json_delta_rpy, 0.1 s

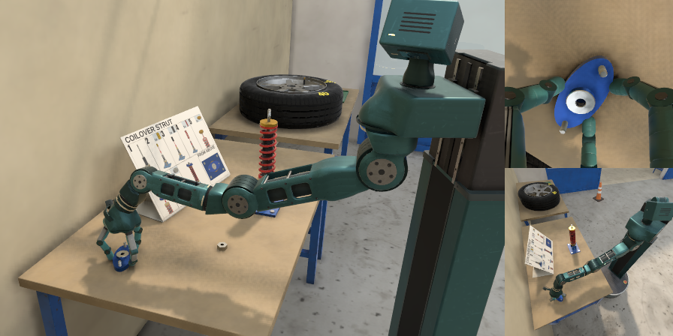R 707 -160 715, 0 0 -100, -100 -8 0, 59, tips 0 -41 152, 31 18 152, -32 18 152. Base. Camera 408 874 1450, -4 -91 -41, -100 4 2

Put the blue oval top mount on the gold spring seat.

{"arm": {"position": {"x": 0.5, "y": 0.4, "z": 0.3}, "grip": 0.30}}
